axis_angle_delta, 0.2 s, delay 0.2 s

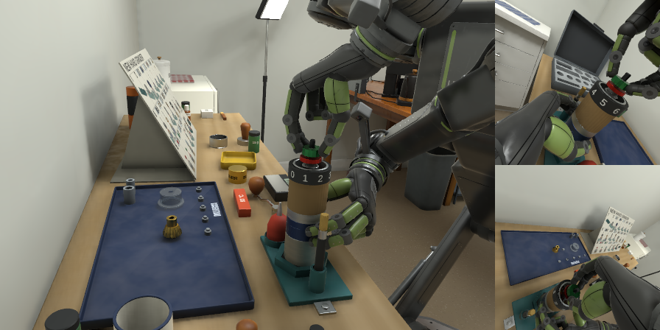R 522 25 196, 1 0 -100, 33 -94 0, 19, tips 15 30 124, 24 64 125, 6 64 125, -10 40 63, -21 39 57. L 519 25 73, 89 -23 -38, -25 -97 0, 47, tips 16 -15 124, 25 -77 126, 6 -78 125, -10 -42 56, -22 -42 51. Base. Camera 859 405 350, -49 -80 -35, -86 51 3

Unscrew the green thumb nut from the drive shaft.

right position: 0.0 0.0 0.1; rotation: 0.00 0.00 1.00 45.5; gripper: 0.4; thumb: 0.1 1.0 -0.2; index: -0.1 -0.6 -0.1; middle: 0.0 -0.7 -0.2; ring: 0.0 0.0 -0.4; little: 0.0 0.1 -0.3
left position: -0.1 -0.1 -0.2; rotation: 0.13 0.89 -0.43 0.3; gripper: 3.2; thumb: 0.1 -3.1 -0.8; index: -0.2 1.7 -0.3; middle: 0.0 1.7 -0.5; ring: 0.0 0.0 0.0; little: 0.1 0.1 0.1
base: 0.0 0.0 0.0
